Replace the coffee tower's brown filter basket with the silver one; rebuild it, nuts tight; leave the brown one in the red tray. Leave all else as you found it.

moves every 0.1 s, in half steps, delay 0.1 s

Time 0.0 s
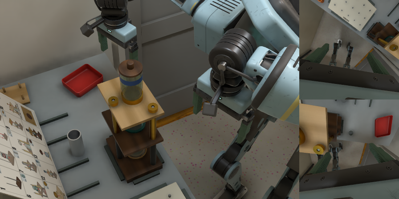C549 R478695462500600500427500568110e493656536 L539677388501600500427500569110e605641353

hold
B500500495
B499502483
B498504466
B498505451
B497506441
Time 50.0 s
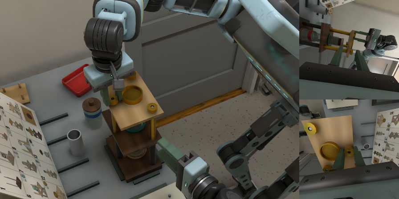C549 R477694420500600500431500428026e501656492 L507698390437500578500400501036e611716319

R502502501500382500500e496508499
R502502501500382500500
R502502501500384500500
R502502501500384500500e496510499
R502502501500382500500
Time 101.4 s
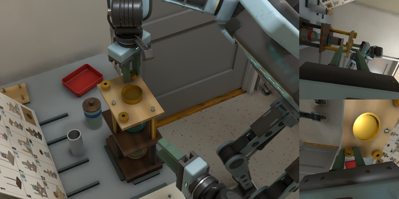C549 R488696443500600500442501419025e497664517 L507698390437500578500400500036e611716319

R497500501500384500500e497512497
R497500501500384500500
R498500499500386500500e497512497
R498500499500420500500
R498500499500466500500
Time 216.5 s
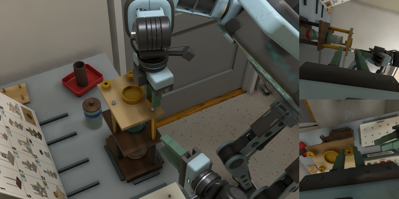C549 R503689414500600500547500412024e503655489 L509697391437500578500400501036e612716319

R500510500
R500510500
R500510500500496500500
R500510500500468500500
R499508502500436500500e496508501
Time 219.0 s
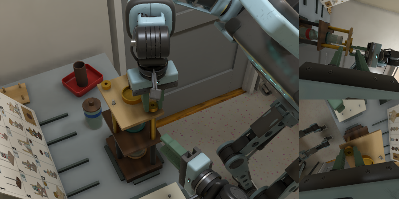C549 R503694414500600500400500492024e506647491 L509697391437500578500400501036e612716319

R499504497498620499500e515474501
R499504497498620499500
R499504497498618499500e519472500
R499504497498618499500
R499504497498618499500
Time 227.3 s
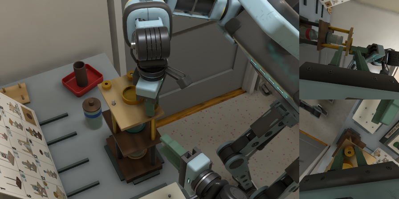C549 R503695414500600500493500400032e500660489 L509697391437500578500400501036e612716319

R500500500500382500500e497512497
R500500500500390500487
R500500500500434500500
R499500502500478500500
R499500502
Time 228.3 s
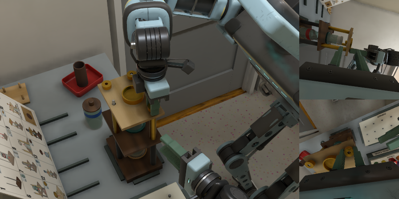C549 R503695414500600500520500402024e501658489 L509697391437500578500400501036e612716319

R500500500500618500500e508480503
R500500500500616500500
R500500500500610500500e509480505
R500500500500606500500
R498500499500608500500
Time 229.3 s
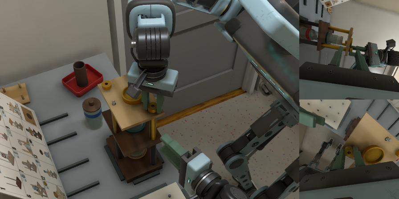C549 R503695414500600500408500539024e505648491 L509697391437500578501400501036e612716319

R498498499498618499500
R496498499500618500500e517474499
R496498499500618500500
R498500499497618501500e521470501
R497498501498618499500
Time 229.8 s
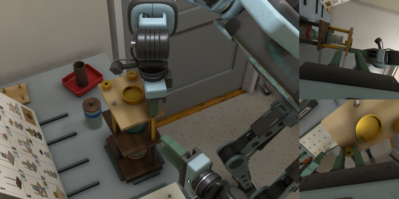C549 R503696414500600500507500600024e511640491 L509697391437500578500400501036e612716319

R497498501500616500500e524470498
R499498502500582500500
R499498502500534500500
hold
hold
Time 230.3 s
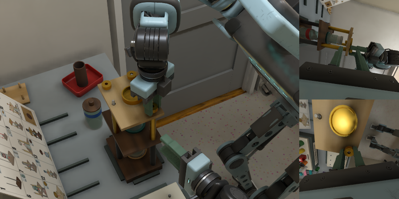C549 R503696414500600500562500579024e514636491 L509697391437500578500400501036e612715319

R499498502500450500510e473534506
R499498504499400502508
R497500503499382502500
R500500500502382501500
R501502498502384501500e485526495
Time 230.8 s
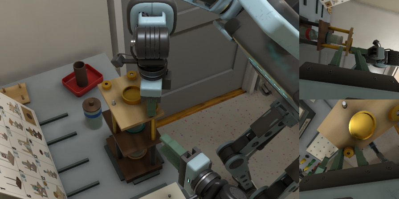C549 R502695414500600500495500600032e508643492 L509697392437500578500400501036e612716319

R500502500500382500500
R502500501500382500500e487522500
R500500500502384501500
R500500500502382501500e489522494
R500502500500382500500
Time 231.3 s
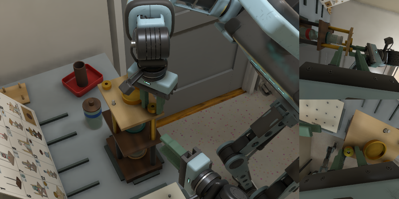C549 R503695414500600500404500529032e504651491 L509697391437500578500400501036e612715319

R500500500500384500500e491522497
R500500500500382500500
R500500500500382500500e494516494
R500502500501384503500
R500500500499382502500e495514496
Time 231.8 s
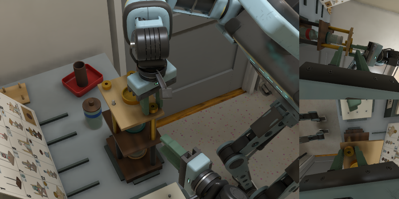C549 R503695414500600500432500426032e501657490 L509697391437500578500400501036e612715319

R500500500500382500500
R499500502502384501500
R500502500502382501500e496516494
R500500500500382500500
R500500500500390500487e497512497
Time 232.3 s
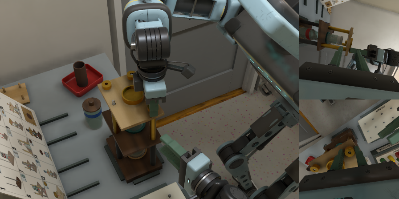C549 R503695414500600500527500404032e500661489 L509697391437500578500400501036e612715319

R500500500500432500500
hold
R497500501500498500500
R497500501500508500500e502492501
R497500501500550500500e508472509
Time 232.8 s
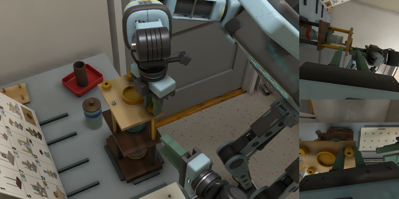C549 R503695414500600500562500422026e500662488 L509697391437500578501400501036e612716319

R497500501500596500490e509468511
R497500501500616500500
R497500501500620500500e508478507
R497500501500622500500
R497500501500620500500e508478507
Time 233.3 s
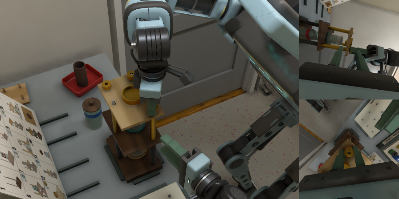C549 R503695414500600500466500406026e502656490 L509697391437500578500400501036e612716319

R497500501500614500500
R497500501500608500500
R497500501500610500500
R497500501500616500500
R497500501500620500500e511478506
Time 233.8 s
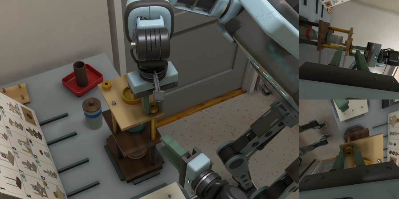C549 R503696414500600500401500483026e503652491 L509697391437500578500400501036e612716319

R497500501500622500500
R497500501500622500500e513474505
R497500501500620500500
R500500500500620500500e516474503
R500500500498620499500
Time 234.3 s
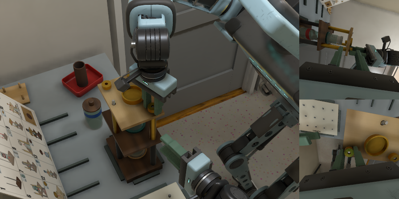C549 R503696414500600500442500582026e507645491 L509697391437500578500400501036e612716319

R500500500498620499500e519470500
R500498500500618500500
R500498500500618500500e523470501
R500498500498616499500
R500498500498582499500
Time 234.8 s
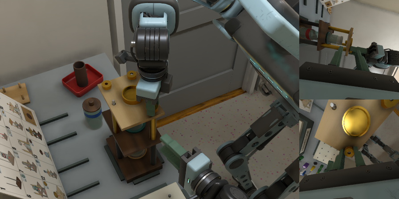C549 R503696414500600500549500587026e512638491 L509697391437500578500400501036e612716319

R500498500500534500500
R500498500500508500500
hold
R500498500500498500510
R500498500499464502506
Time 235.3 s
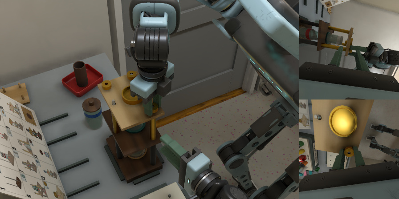C549 R503696414500600500562500579026e513637491 L509697391437500578500400501036e612716319

R500498500499416502500
R498502499500390500500
R497502501500384500500e478528501
R499502502502382501500
R502500501502382501500e486524497
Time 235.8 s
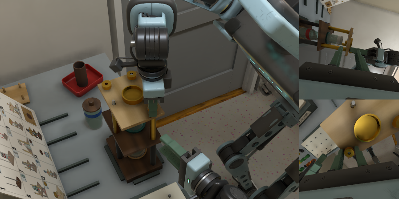C549 R503696414500600500469500595032e507644492 L509697391437500578500400501036e612715319

R500500500500382500500
R500500500500382500500e486524497
R500502500502384501500
R500500500500384500500e489522496
R500500500500382500500
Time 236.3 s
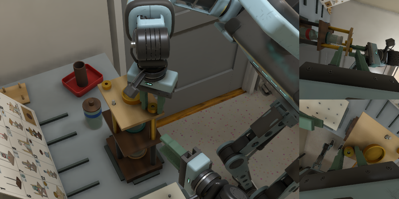C549 R503696414501600500401501514032e504651491 L509697391437500578500400501036e612715319

R500500500499382502500e491520497
R500502500500382500500
R500500500502382501500e494518494
R500502500501384503500
R500500500500384500500e495514496
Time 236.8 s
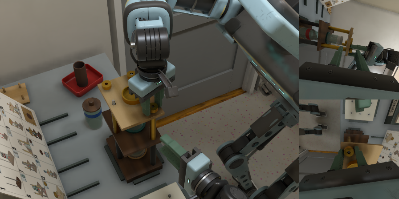C549 R503696414500600500445500417032e501657490 L509697391437500578500400501036e612716319

R500500500500382500500
R500500500500382500500
R500502500500382500500e495516496
R500500500500384500487
R500498500500418500500
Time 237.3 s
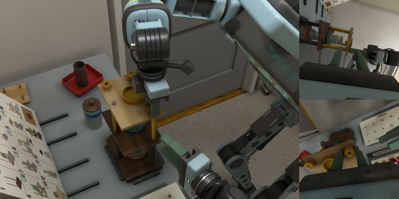C549 R503696414500600500541500409031e500661489 L509697391437500578500400501036e612716319

R499500502502466501500
hold
R499500502500502500492
R499500502500538500500e508472509
R499500502500584500500e513458513
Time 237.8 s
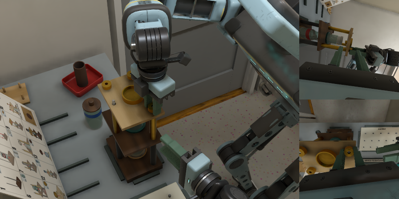C549 R503696414500600500560500420024e500663488 L509697391437500578500400501036e612715319

R499500502500610500500
R500500500500618500500e507480504
R500500500500620500500
R500500500500618500500e509478505
R498500499500612500500
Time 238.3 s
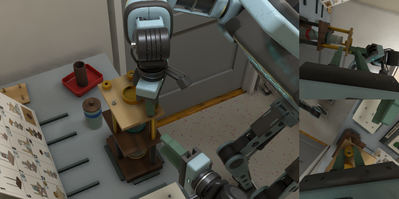C549 R503696414500600500451500413024e503654491 L509697391437500578500400501036e612715319

R498500499500606500500
R499500497500606500500
R499500497500612500500
R499500497498616499500e511478504
R499500497498618499500
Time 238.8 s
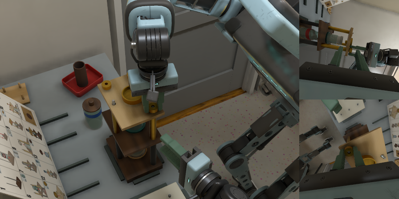C549 R503696414500600500400500500024e505649491 L509697391437500578501400501036e612716319

R499500497500618500500e514476503
R497500497500618500500
R497500497498618499500e516474501
R498500499498618499500
R498500499500618500500e519472500
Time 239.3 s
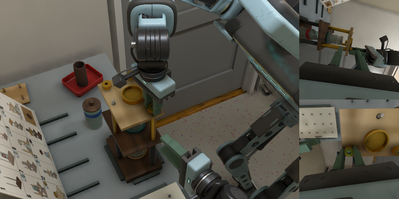C549 R503696414500600500457500590024e509643492 L509697391437500578500400501036e612716319

R498498499500618500500
R497498501500618500500e523470500
R497498501498618499500
R499498502500594500500
R499498502500548500500e513486498
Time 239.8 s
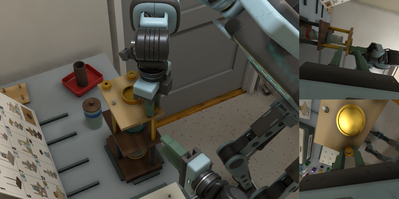C549 R503696414500600500552500586024e513636491 L509697391437500578500400501036e612716319

hold
hold
hold
R499500502500448500510e464542507
R499500502500400500508e441576507
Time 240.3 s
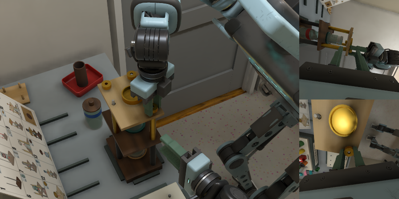C549 R503696414500600500549500587032e512638491 L509697391437500578501400501036e612716319

R495500503500384500500
R497500501499382502500
R503500499499382502500
R502502501502384501500e489522496
R500502500502384501500
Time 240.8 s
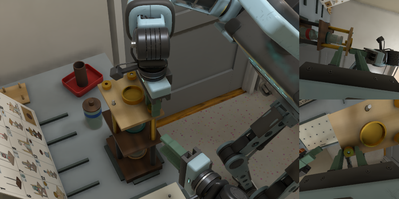C549 R503696414500600500443500582032e504650491 L509697391437500578500400501036e612716319

R500500500500384500500e491518497
R500500500500388500500e496508499
R500500500500394500500
R500500500502394501500e494516498
R500500500499388502500
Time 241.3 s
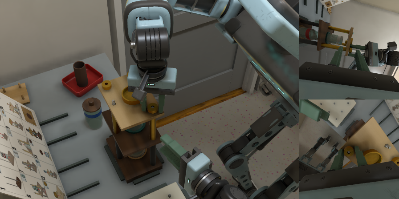C549 R503696414500600500400500491032e502655491 L509697391437500578500400501036e612716319

R500502500500384500500e493518496
R500502500502382501500
R500500500500382500500e494518494
R500500500500382500500
R500500500499382502500e495516496
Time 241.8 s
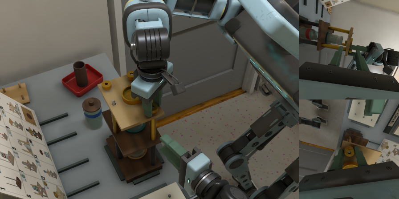C549 R503696414500600500465500406032e500660489 L509697391437500578500400501036e612715319

R500500500500382500500
R500500500500382500500e497512497
R500500500500384500500
R500500500499420502500
R500502500500466500500
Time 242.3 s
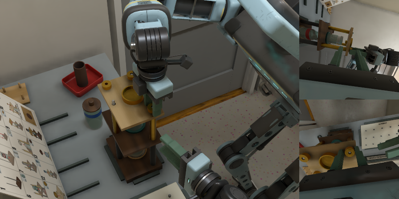C549 R503696414500600500561500421032e499664488 L509697391437500578500400501036e612716319

hold
hold
R500500500500538500483e508470509
R500500500500574500500
R497498501499584502500e508474509
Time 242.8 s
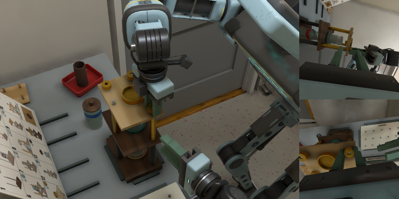C549 R503696414500600500540500409026e500660489 L509697391437500578501400501036e612715319

R497496501500586500500
R497496501500588500500
R497498501500586500500e505484504
R497498501500586500500
R497496503500586500500
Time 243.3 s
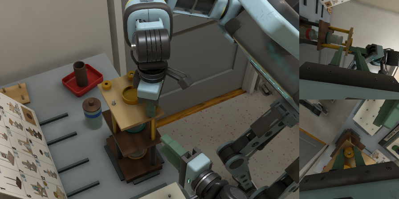C549 R503696414500600500462500408026e502656490 L509697391437500578501400501036e612715319

R497496503500586500500e507482504
R499498504500586500500
R499498502500588500500
R499498502500588500500
R499498502500586500500
